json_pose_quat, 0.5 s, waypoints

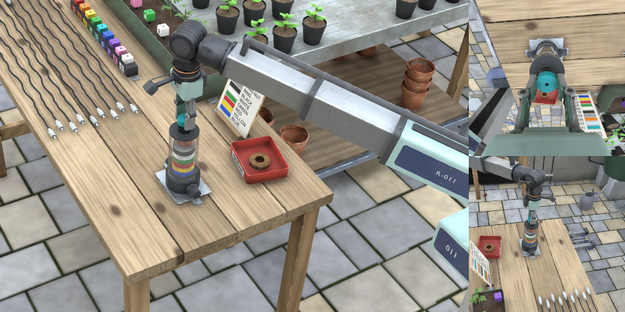R 518 -649 222, 0 0 -100, -2 -100 0, 35. Base. Camera 1253 625 1421, -43 -61 -67, -85 52 7
{"arm": {"position": [0.518, -0.649, 0.222], "rotation": [0.000, -1.000, 0.008, 0.001], "gripper": 0.035}, "base": [0.000, 0.000, 0.000]}

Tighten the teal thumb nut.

{"arm": {"position": [0.518, -0.649, 0.238], "rotation": [0.000, -1.000, 0.019, 0.001], "gripper": 0.054}}
